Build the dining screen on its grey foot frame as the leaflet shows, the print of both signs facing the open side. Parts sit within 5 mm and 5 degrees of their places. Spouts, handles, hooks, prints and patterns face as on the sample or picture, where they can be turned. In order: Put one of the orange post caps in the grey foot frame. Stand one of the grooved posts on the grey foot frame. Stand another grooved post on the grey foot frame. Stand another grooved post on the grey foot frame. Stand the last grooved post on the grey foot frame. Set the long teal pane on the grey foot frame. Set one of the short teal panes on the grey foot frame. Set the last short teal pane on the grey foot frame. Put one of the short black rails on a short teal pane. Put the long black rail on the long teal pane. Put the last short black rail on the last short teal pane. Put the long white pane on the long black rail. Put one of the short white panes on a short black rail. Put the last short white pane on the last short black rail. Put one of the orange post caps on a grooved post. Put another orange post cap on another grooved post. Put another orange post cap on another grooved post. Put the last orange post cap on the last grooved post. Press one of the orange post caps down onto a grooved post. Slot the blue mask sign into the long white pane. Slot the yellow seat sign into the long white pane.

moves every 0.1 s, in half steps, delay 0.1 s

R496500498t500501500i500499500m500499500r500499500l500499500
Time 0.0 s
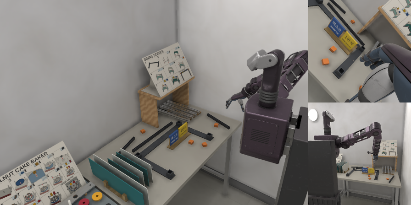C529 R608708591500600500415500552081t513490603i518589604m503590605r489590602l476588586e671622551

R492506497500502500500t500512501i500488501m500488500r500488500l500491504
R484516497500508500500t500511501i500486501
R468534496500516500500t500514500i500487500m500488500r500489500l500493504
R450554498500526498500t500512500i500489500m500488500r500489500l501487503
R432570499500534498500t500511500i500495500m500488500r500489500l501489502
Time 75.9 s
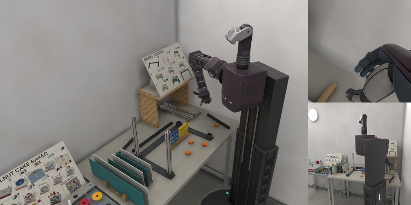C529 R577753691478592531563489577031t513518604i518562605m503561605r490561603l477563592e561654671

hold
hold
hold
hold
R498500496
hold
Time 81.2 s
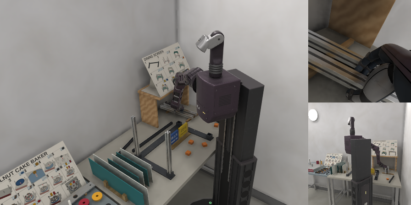C529 R527777703479592534562486577031t513518604i518562605m504561605r490561603l477563592e534680646

hold
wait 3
R500496500
hold
hold
hold
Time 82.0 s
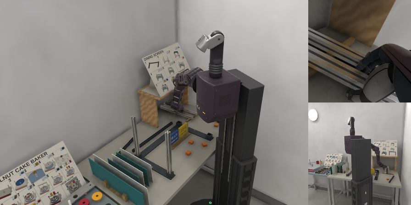C529 R527778704479592534562486577031t513518604i518562605m503561605r490561603l477563592e534681646

Rt500511500i500489500m500489500r500489500l500489500
hold
Rt500502500i500498500m500499500r500495499l500495500
Rt501511496i500497498m500501498r500499499l500499500
Rt503523491i499491496m500498497l500501500
Rt503529487i499486495m500493497r500496499
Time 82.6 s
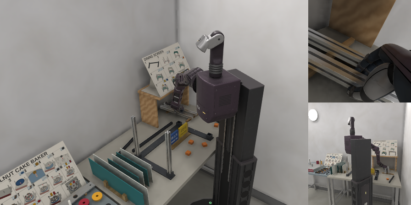C529 R527778704479592534562486577020t513523604i518556605m503556605r490554602l477555592e534681646

Rt503526489i499485495r500495498
Rt502526489i500483495m500491498l500498500
Ri500483494
Rl500498500
Rt502527488m501492497
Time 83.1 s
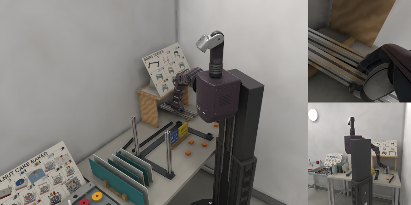C529 R527778704479592534562486577016t513526603i517555605m503555605r489554602l477554592e534681646

R500498496l500498499
R504488494
R509478489
R523464480
R532456470
